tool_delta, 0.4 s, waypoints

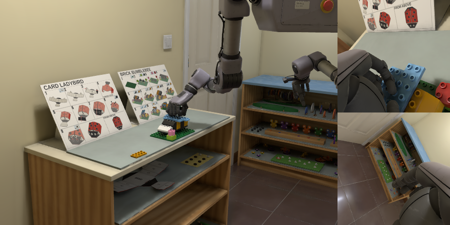R 642 389 1769, 30 95 8, 7 -11 99, 96, tips 15 -12 123, 26 105 124, 5 106 125, -16 106 122, -40 102 103. L 45 478 1729, -2 100 1, 92 1 38, 2, tips 16 -33 104, 22 -58 105, 5 -43 72, -11 -40 64, -27 -38 58. Base. Camera 1361, 0 25 97, 100 -1 0

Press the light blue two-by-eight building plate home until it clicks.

R498499500500500500500t500500500 L499500490499498500498t500495503i500503502m500500496r500500495l500500497 B500500500
